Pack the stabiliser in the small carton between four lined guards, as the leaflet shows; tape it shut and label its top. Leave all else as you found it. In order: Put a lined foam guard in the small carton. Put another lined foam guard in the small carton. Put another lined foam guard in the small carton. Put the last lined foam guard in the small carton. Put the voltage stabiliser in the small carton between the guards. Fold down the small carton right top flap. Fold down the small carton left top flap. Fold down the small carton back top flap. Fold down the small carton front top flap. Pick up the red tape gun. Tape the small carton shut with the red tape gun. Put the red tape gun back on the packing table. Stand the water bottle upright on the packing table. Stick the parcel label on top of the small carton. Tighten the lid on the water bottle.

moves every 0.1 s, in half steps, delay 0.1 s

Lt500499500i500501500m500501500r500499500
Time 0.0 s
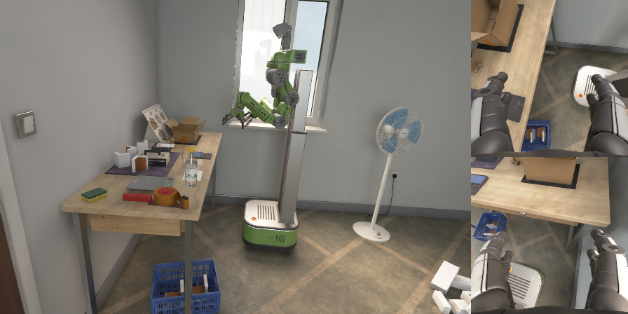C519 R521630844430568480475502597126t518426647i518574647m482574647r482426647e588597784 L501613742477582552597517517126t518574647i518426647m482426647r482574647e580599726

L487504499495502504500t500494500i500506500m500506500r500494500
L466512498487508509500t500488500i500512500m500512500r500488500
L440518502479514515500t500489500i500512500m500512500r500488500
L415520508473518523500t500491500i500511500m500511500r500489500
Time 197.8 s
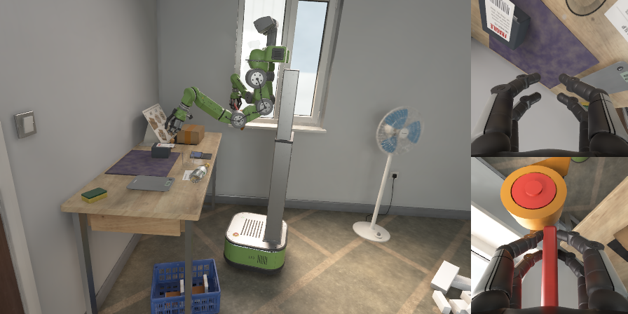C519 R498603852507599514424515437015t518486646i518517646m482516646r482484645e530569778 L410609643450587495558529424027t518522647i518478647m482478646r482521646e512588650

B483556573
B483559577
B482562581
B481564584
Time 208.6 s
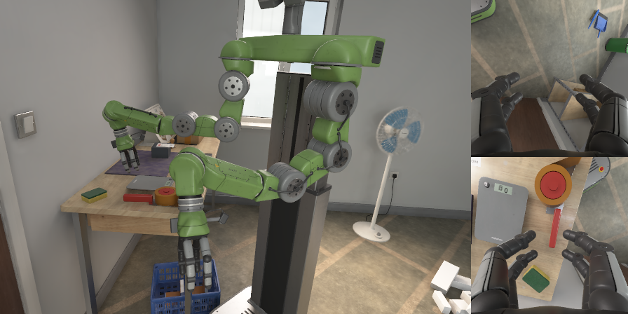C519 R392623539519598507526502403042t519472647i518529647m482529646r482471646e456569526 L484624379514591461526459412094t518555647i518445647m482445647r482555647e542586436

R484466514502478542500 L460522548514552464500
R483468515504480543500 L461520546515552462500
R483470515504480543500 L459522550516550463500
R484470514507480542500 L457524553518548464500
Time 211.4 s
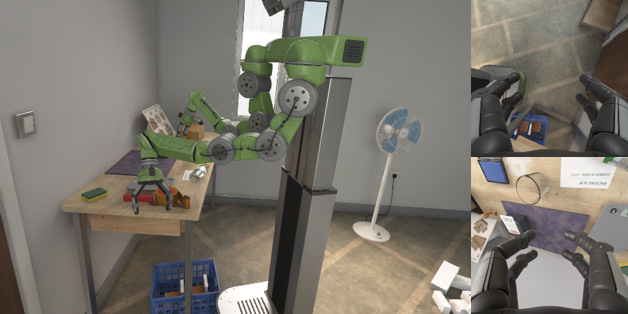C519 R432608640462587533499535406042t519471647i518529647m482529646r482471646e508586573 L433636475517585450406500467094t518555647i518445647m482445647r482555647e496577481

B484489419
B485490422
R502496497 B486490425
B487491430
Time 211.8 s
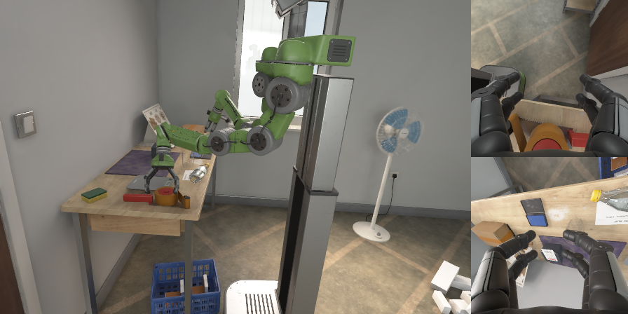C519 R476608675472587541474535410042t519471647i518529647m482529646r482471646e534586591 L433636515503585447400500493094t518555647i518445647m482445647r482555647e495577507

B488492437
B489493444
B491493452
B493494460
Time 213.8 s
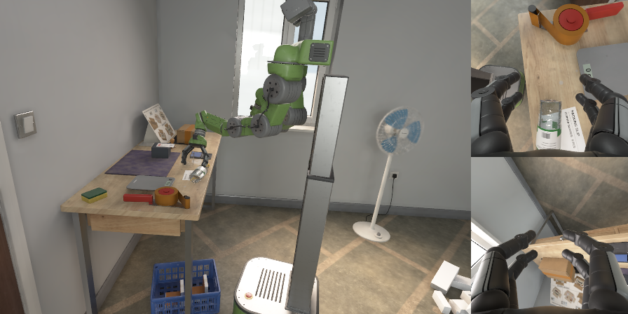C519 R536608739484587547452535420042t519471647i518529647m482529646r482471646e568586642 L454636596489585448402500519094t518555647i518445647m482445647r482555647e511577570

B502445500
B502449500
B501454500
B501460500
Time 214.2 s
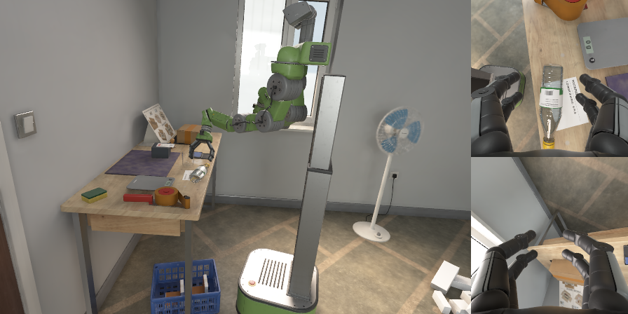C519 R542608762484587547452535420042t519471647i518529647m482529646r482471646e574586665 L459636619489585448402500519094t518555647i518445647m482445647r482555647e516578592

B501467500
B501475500
B501484500
B500492500
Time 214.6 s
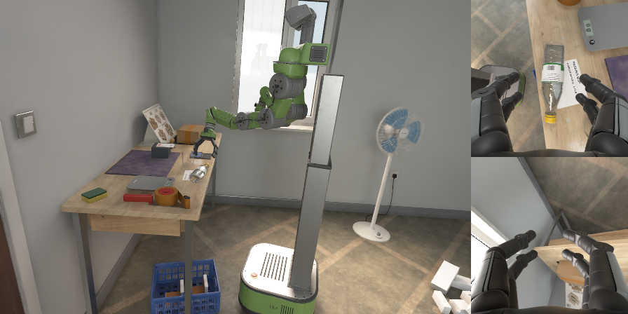C519 R546608776484587547452535420042t519471647i518529647m482529646r482471646e577586679 L463636633489585448402499519094t518555647i518445647m482445647r482555647e520578606

hold
hold
hold
hold
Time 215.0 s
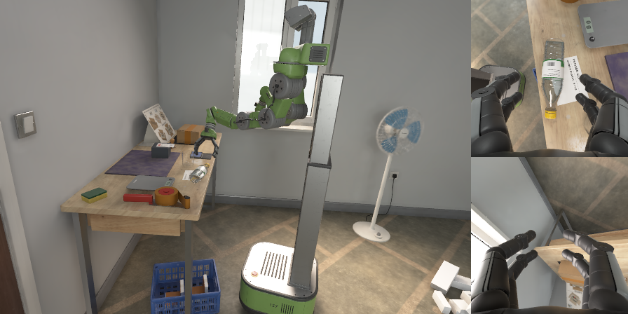C519 R546608777484587547452535420042t519471647i518529647m482529646r482471646e578586680 L463636634489585448402500519094t518555647i518445647m482445647r482555647e520578608

hold
hold
hold
hold
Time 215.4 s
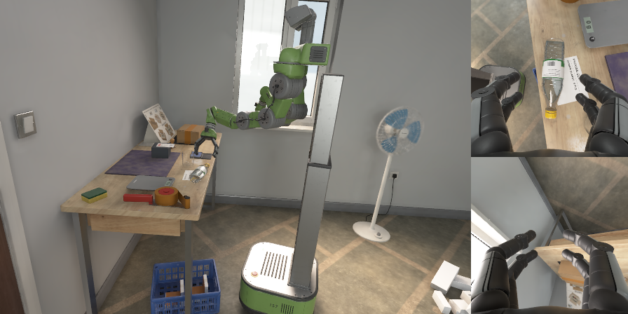C519 R546608777484587547452535420042t519471647i518529647m482529646r482471646e578586681 L463636634489585448402500519094t518555647i518445647m482445647r482555647e520577608

hold
hold
L496516488500502500500t500498500m500501500r500499500
L488536478t500494500i500506500m500507500r500493500
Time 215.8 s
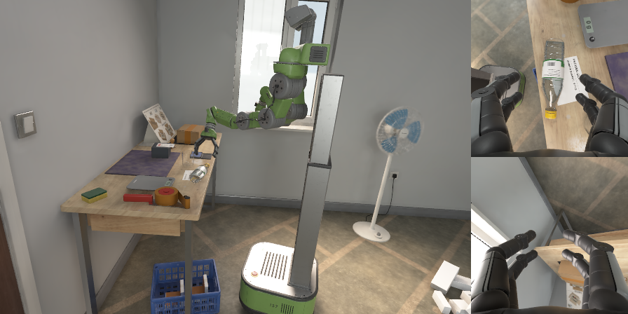C519 R546608777484587547452535420042t519471647i518529647m482529646r482471646e578586681 L463636634489585448402500519094t518555647i518445647m482445647r482555647e520577608

L483554468500504500500t500498500i500501500m500502500r500498500
L480560464500506500500t500497500i500504500m500504500r500496500
L485554464t500502500i500499500m500498500r500502500
L489542472502502501500
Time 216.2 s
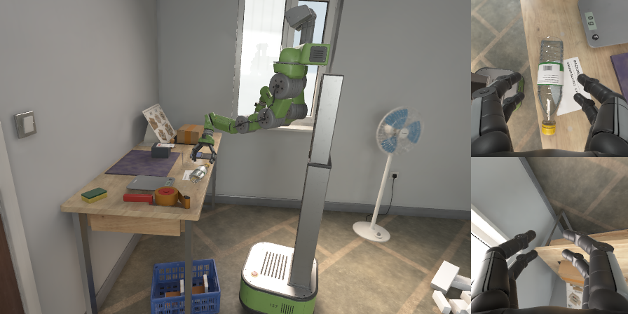C519 R546608777484587547452535420042t519471647i518529647m482529646r482471646e578586681 L460646629489585448402500522088t518552647i518448647m482449647r482551647e520583605

L495536478
L497536479
L497534479
L497530482
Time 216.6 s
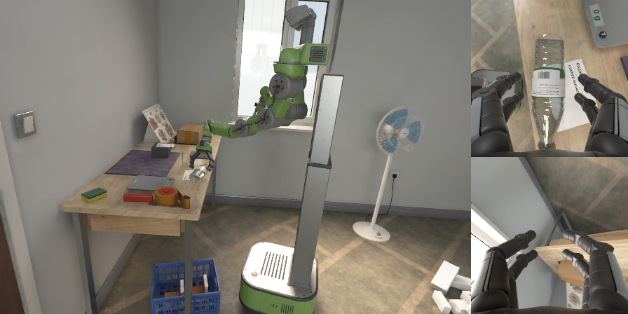C519 R546608777484587547452535420042t519471647i518529647m482529646r482471646e578586681 L458656623488585448403500523090t518553647i518447647m482448647r482553647e519587602

L499516487
hold
hold
L501498498
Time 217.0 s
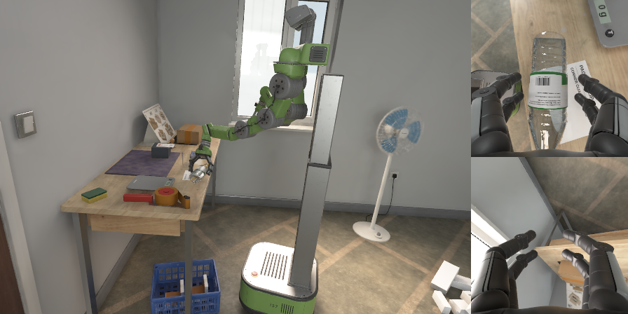C519 R546608777484587547452535420042t519471647i518529647m482529646r482471646e578586681 L457659621488585448403500523090t518553647i518447647m482447647r482553647e519588602

Lt500496500i500502500m500503500r500497500
Lt500494500i500504500m500505500r500495500
Lr500495500
Li500504500m500505500r500495500
Li500504500m500505500r500495500
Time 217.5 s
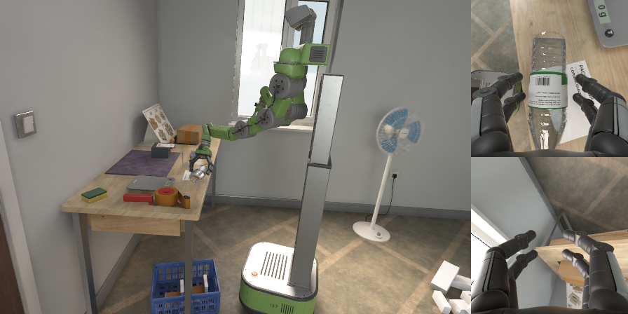C519 R546608777484587547452535420042t519471647i518529647m482529646r482471646e578586681 L457659621488585448403500523081t518548647i518451647m482452647r482548647e519588602

Lt500499500i500504500m500505500r500495500
Lt500498500i500504500m500505500r500495500
Lt500497500i500505500m500505500r500495500
Lt500497500i500505500m500505500r500495500
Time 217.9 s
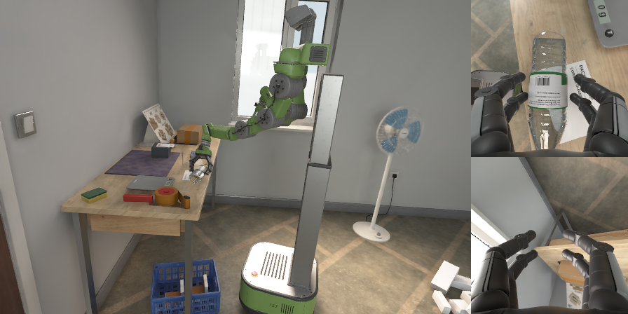C519 R546608777484587547452535420042t519471647i518529647m482529646r482471646e578586681 L457659621488585448403500523075t518546647i518455647m482457647r482543647e519588602

Lt500496500i500505500m500505500r500495500
Lt500496500i500505500m500505500r500495500
Lt500495500i500505500m500500499r500495500
Lt500495500i500505500m500499500r500495500
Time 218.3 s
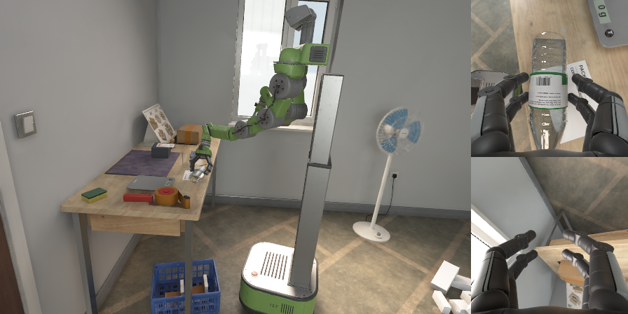C519 R546608777484587547452535420042t519471647i518529647m482529646r482471646e578586681 L457659621488585448403500523065t518541647i518461647m482461647r482537647e519588602

Lt500495500i500505500r500499500
Lt500495500i500501500r500501500
Lt500495500r500501500
Lt500495500
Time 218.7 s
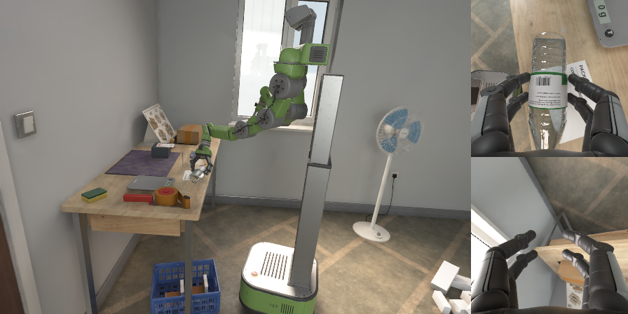C519 R546608777484587547452535420042t519471647i518529647m482529646r482471646e578586681 L457659621488585448403500523056t518535647i518463647m482459647r482536647e519588602

Lt500494500
Lt500495499i500507499m500507499r500493499
Lt500487497i500521496m500520497r500480496
Lt500479493i500534490m500533492r500469491
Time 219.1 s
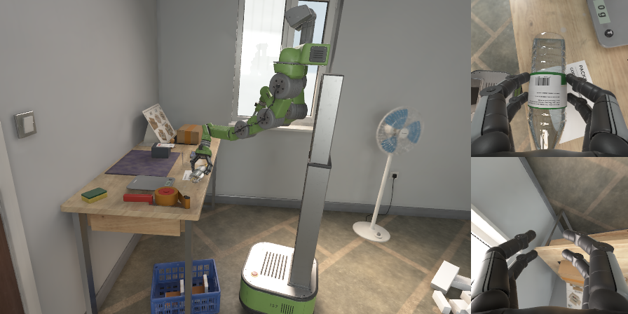C519 R546608777484587547452535420042t519471647i518529647m482529646r482471646e578586681 L457659621488585448403500523053t518532647i518463647m482460646r482535646e519588602

Lt500477492i500535488m500535490r500467489
L501496498
L501478498i500532490m500532491
L499456497502498501500i500532490
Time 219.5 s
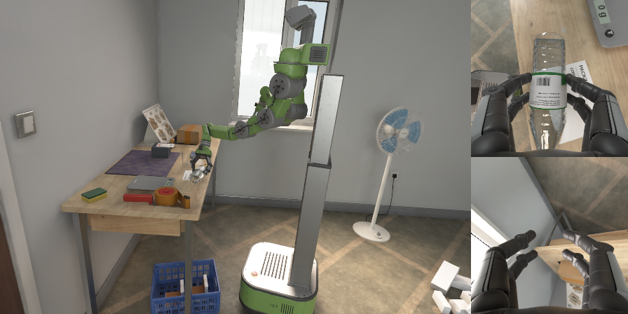C519 R546608777484587547452535420042t519471647i518529647m482529646r482471646e578586681 L457659621488585448403500523047t518530646i518467646m482464646r482533646e519588601

L497450493507492507500r500468489
L493454489515482514500
L490460482521472523500
L486464481527468529500
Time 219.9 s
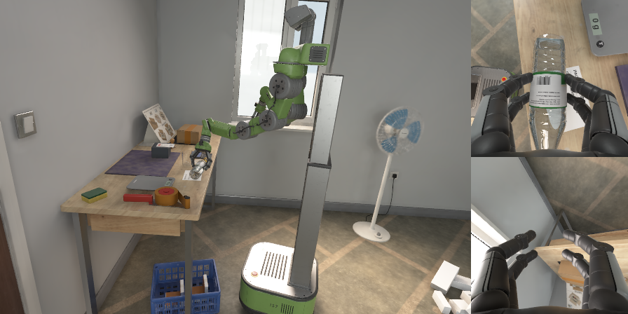C519 R546608777484587547452535420042t519471647i518529647m482529646r482471646e578586681 L456651621487587452402494517045t518529646i518468646m482464646r482533646e521588598

L482468479528466530500
L480468480530464528500
L477468481530464528500
L476468482528464530500
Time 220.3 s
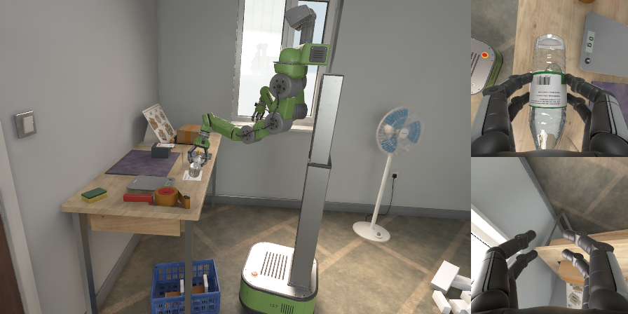C519 R546608777484587547452535420042t519471647i518529647m482529646r482471646e578586681 L451644617477592468406471485045t518529646i518468646m482464646r482533646e527592588

L473468483528466530500
L472468485528466530500
L470470484528464530500
L470470484528464530500
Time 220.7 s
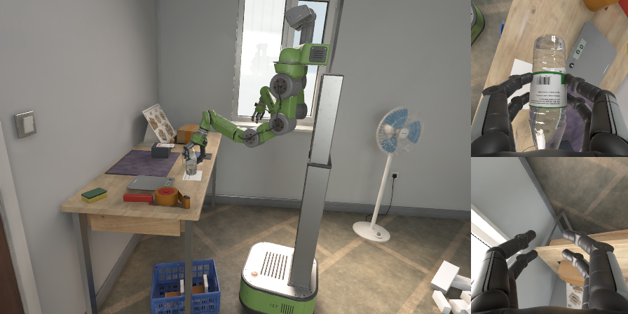C519 R546608777484587547452535420042t519471647i518529647m482529646r482471646e578586681 L446638614465591479419460458045t518529646i518468646m482464646r482533646e530593584

L467472484528466530500
L466474486528466530500
L466478486528466530500
L466480486528466530500
